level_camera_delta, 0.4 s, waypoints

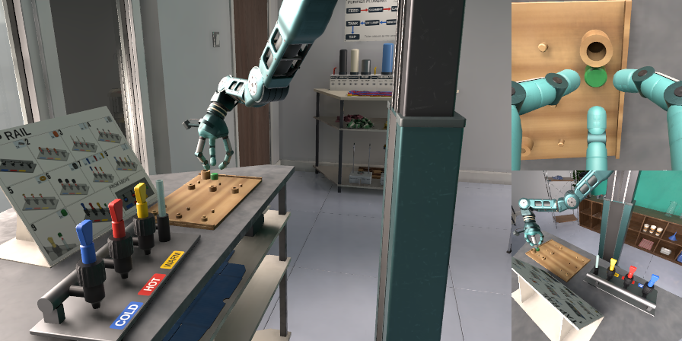R -142 380 1349, -3 100 5, 76 -1 65, 34, tips 0 -25 152, 22 13 152, -21 12 152. Base. Camera 439, -1 29 96, 100 3 0

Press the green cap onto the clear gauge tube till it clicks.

R499503500500500500499t500500500i500499500m500500500 B500500500
